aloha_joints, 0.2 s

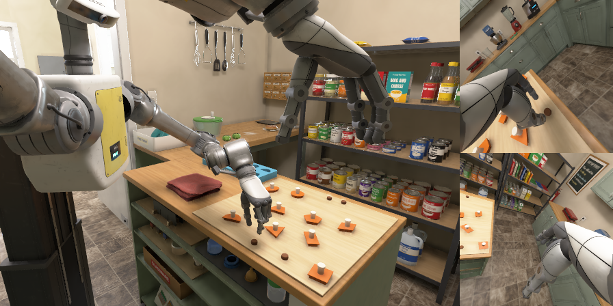R joints 1 124 13 123 101 -54 45, 532 -417 436, 0 0 -100, 100 0 0, 104, tips 9 -10 133, 25 112 135, 7 113 135, -11 113 131. L joints 47 32 -65 121 40 -64 26, 512 -57 71, 2 -4 -100, -43 90 -5, 23, tips 14 -24 134, 16 -77 136, 7 -47 80, -11 -44 71. Torso joints 809. Base. Camera 363 -772 515, 10 95 -28, 99 -10 0
[0.821, 0.561, -1.131, 2.104, 0.706, -1.120, 0.450, 0.22, 0.014, -0.024, 0.134, 0.016, -0.077, 0.136, 0.007, -0.047, 0.080, -0.011, -0.044, 0.071, 0.025, 2.160, 0.233, 2.150, 1.758, -0.940, 0.779, 1.00, 0.009, -0.010, 0.133, 0.025, 0.112, 0.135, 0.007, 0.113, 0.135, -0.011, 0.113, 0.131, 0.809, 0.000, 0.000, 0.000]

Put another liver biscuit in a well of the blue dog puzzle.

[0.786, 0.553, -1.148, 2.069, 0.673, -1.077, 0.426, 0.13, 0.015, -0.031, 0.134, 0.016, -0.071, 0.136, 0.007, -0.047, 0.080, -0.011, -0.044, 0.070, 0.024, 2.161, 0.233, 2.150, 1.759, -0.940, 0.779, 1.00, 0.009, -0.010, 0.133, 0.025, 0.112, 0.135, 0.007, 0.113, 0.135, -0.011, 0.113, 0.131, 0.809, 0.000, 0.000, 0.000]
